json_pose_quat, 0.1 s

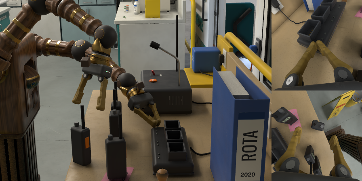R 417 -416 190, -26 -33 -91, -78 62 0, 87. L 627 -257 57, 50 -71 -49, -82 -58 1, 0. Camera 574 -1701 640, -1 95 -31, 100 0 -2
{"right": {"position": [0.417, -0.416, 0.190], "rotation": [0.194, 0.423, -0.880, 0.095], "gripper": 0.087}, "left": {"position": [0.627, -0.257, 0.057], "rotation": [0.236, 0.768, -0.396, 0.444], "gripper": 0.000}}

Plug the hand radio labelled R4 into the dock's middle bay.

{"right": {"position": [0.413, -0.418, 0.190], "rotation": [0.197, 0.404, -0.889, 0.090]}, "left": {"position": [0.628, -0.257, 0.056], "rotation": [0.236, 0.769, -0.396, 0.444]}}
